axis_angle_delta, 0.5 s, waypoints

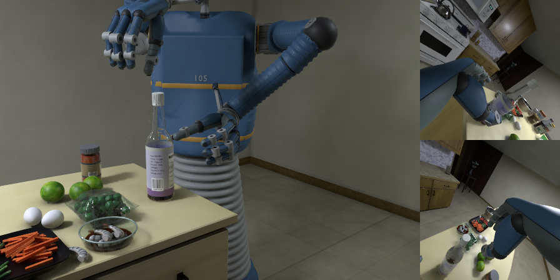R 747 -96 388, 25 -8 -96, 90 -34 27, 70, tips 26 27 198, 37 123 200, 7 123 200, -22 123 194. L 689 50 155, 70 -69 -19, -70 -71 0, 120, tips 26 -2 198, 37 -148 200, 7 -148 199, -22 -148 194. Camera 1937 238 489, -96 -11 -25, -11 99 0

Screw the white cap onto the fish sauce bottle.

right position: -0.7 -2.6 0.5; rotation: -0.31 -0.52 0.80 7.4; gripper: 7.0; thumb: 0.0 0.0 0.0; index: 0.0 0.0 0.0; middle: 0.0 0.1 0.0
left position: -0.8 0.8 0.8; rotation: -0.60 -0.77 -0.23 0.6; thumb: 0.0 0.0 0.0; index: 0.0 0.0 0.0; middle: 0.0 0.0 0.0; ring: 0.0 0.0 0.0
